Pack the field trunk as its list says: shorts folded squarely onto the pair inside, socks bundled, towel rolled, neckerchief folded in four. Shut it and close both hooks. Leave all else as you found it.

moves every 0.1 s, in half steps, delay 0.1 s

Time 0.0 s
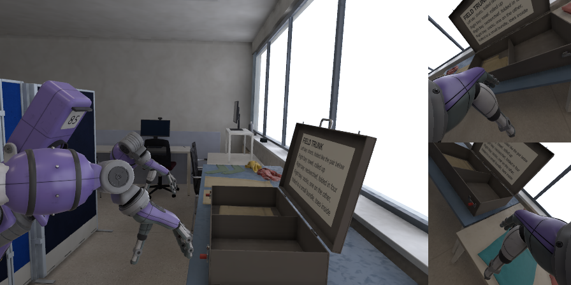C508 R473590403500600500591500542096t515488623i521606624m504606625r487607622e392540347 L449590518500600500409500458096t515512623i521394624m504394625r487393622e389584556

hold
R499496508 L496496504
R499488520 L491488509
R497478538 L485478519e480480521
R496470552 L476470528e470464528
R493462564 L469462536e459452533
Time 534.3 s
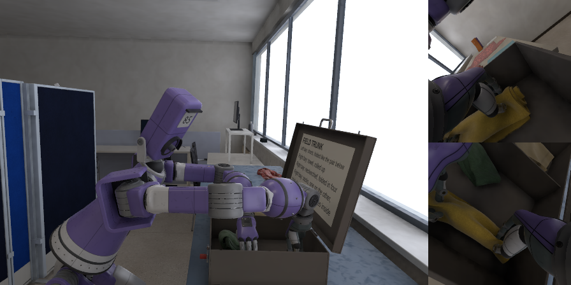C508 R571628465501589455498545589009t516535624i521560625m504560624r488556622e510566431 L529628464506598481498519598016t515468623i521437625m504437625r488440622e514583569

hold
R500502502t499506498i500497499m501500500r500502500 L500500502t500495499i500504499m500501500r500499499
Rt499499500i500501500m500502501r500505500 L500500504t500501500i501500500m500498500r500496499
R500500504t499492501i500507500m500507501r500509500 L500500504t500508500i500494500m500494500r500491499e500492504
R500500506t499495501i500504500m500504501r500507500 L500500504t500505501i500497500m500497500r500494500
R500500506t499491500i500509500m500510500r500509500 L500498504t500509500i500493500m499493500r500492500
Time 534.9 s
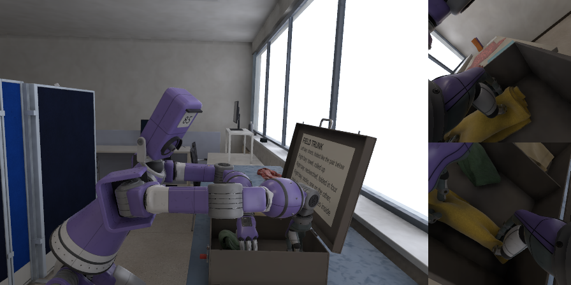C508 R570628466501589455498545589018t516530624i521563625m504563625r488562622e510566431 L529628465506598481498519598024t515472624i521433625m504433625r488434621e513582570

R500500504t499497500i501505501m500505501r500503500 L500500504i500497500m500497500r500497500
R500500504t500493500i501511501m500511501r500507500 L500500504t500509500i500495500m500495500r500495500
R500500504t500498500i500507501m500506501r500503500 L500500506t500504500i500499500m500498500r500498500
R500500506t500494500i500511500m500511500r500507500 Lt500503500i500496500m500496500r500495500
R500500506t500498500i500506500m500506500r500502500 L502498504m500497500
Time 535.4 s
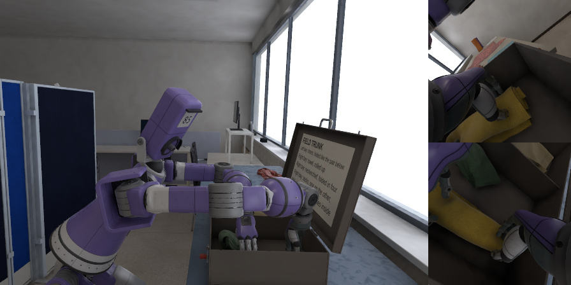C508 R570628467501589455498545589034t515523624i521572626m504572625r488571622e510566432 L529628466506598481498519598039t515481624i521427625m504427625r488427622e513582571

Rt500494500i500510499m500510500r500506500 L500498504t500503500i500496500m500496500r500495500
R500502504t500497500i500507500m500507500r500503500 L500500506t500502500r500498500
R500502506t500494500i500510500m501510500r500506500 L500500506t500504500i500496500m500496500r500496500
R500502506i500507500m501507500r500503500 L500500504t500502500r500498500
R500502506t500495500i500509499m501508500r500505500 L500500504t500504500i500496500m500496500r500496500
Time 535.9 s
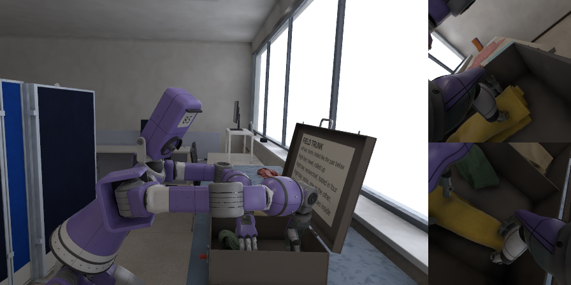C508 R570627468502589455498545589049t515517624i521581625m504581625r488578622e511566432 L529628467506598481498519598047t515484624i521422625m504422625r487421622e513581572

R500500504 L500496504
R500488504502500500500i500506500m500505501 L500484504502500500500
R498474504504500500500e496484498 L502468506504500500500e500490502
R494454504508500501500i500501501m499501501e492476495 L501450510506500500500e500466502
R492440503510500501500i500498501m499497501 L501436514506498500500e497448508
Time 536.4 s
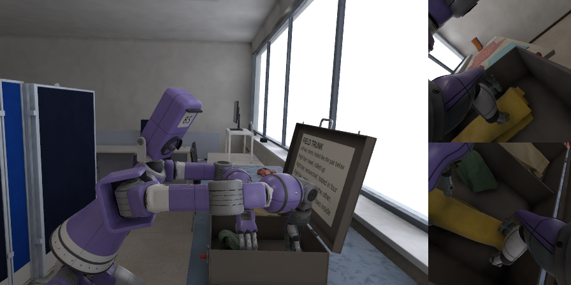C508 R570623469501590457498543590060t515513624i521588625m505588625r488582622e510565432 L529623469506598483498517598054t515487624i521419625m504419625r487418621e513580573

R488430501514500499500i500494501m500494500 L500428526506494498500
R484430501516498497500 L501432540506488498500
R478438498518498497500i500496500 L500436554504482498500
R478444496518500495500 L501438564502478498500
R478450494519500493500 L503440568502478496500e472452556
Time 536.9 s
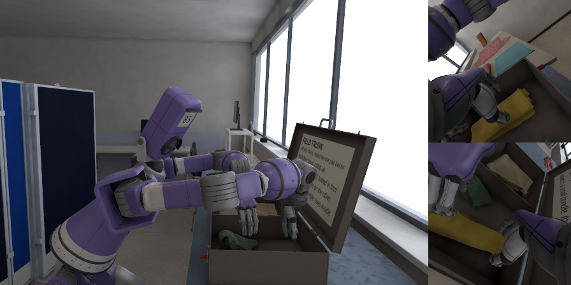C508 R566606470504595470498530595054t515513624i521582626m504582625r488582622e506559426 L529605479509599488488513598054t515487624i521419625m504419625r487418621e511567580

R478452494519500493500 L503442570504478496500e468452556
R476462496517504493500 L503452566502478498500e468466552
R478470496515510493500 L503466562498478498500e468482554
R480478497515518493500 L506478561494476500500e466488554
R482482497515524491500 L504486554492474499500e466494552
